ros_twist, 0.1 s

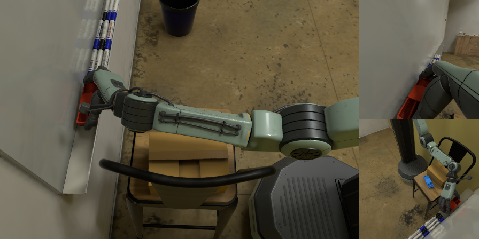R 893 -187 772, 61 -2 -79, 10 -99 11, 115, tips 20 -21 143, 27 122 150, 5 131 148, -16 129 145. Camera 649 228 1438, -1 -48 -88, -100 -2 2

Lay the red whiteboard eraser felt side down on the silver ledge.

twist: {linear: {x: 0.012, y: 0.002, z: -0.004}, angular: {x: 0.00, y: 0.00, z: 0.00}}
gripper: {position: 0.114}
thumb: {thumb_x: 0.000, thumb_y: 0.000, thumb_z: 0.000}
index: {index_x: 0.000, index_y: 0.000, index_z: 0.000}
middle: {middle_x: 0.007, middle_y: 0.010, middle_z: 0.000}
ring: {ring_x: 0.000, ring_y: 0.000, ring_z: 0.000}
